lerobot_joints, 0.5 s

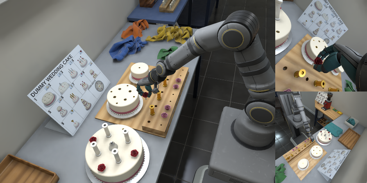R joints 10 23 0 116 26 4 -29, 523 -63 174, 0 0 -100, 99 -12 0, 24, tips 13 21 104, 20 56 105, 5 58 105. Torso joints 588. Base. Camera 183 552 902, 37 -60 -71, -90 -42 -11
{"j1.pos": 10.3, "j2.pos": 23.1, "j3.pos": 0.4, "j4.pos": 116.4, "j5.pos": 25.9, "j6.pos": 3.7, "j7.pos": -28.6, "grip.pos": 30, "thumb_x.pos": 12.9, "thumb_y.pos": 20.6, "thumb_z.pos": 104.4, "index_x.pos": 19.7, "index_y.pos": 56.4, "index_z.pos": 105.2, "middle_x.pos": 5.4, "middle_y.pos": 57.8, "middle_z.pos": 105.3, "t1.pos": 588.3, "forward.pos": 0.0, "left.pos": 0.0, "turn_left.pos": 0.0}

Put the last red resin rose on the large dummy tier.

{"j1.pos": -9.2, "j2.pos": 29.5, "j3.pos": -3.3, "j4.pos": 107.0, "j5.pos": 22.8, "j6.pos": 6.9, "j7.pos": -24.3, "grip.pos": 11, "thumb_x.pos": 13.9, "thumb_y.pos": 33.5, "thumb_z.pos": 101.4, "index_x.pos": 18.7, "index_y.pos": 49.9, "index_z.pos": 103.5, "middle_x.pos": 5.4, "middle_y.pos": 51.2, "middle_z.pos": 103.3, "t1.pos": 588.3, "forward.pos": -0.1, "left.pos": -0.1, "turn_left.pos": 0.0}
